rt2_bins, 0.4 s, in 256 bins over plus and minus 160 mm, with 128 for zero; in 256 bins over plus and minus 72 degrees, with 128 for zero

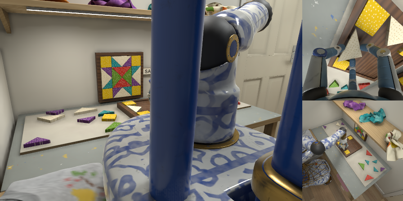R 474 -165 66, 0 -1 -100, 100 3 0, 43, tips 0 -30 146, 26 15 146, -25 14 146. Base. Camera -238 275 339, 84 -45 -29, -47 -88 2

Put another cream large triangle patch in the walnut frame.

0 127 128 126 128 128 128 204 128 128 128 128 128 128 128 128 128 128 128 128
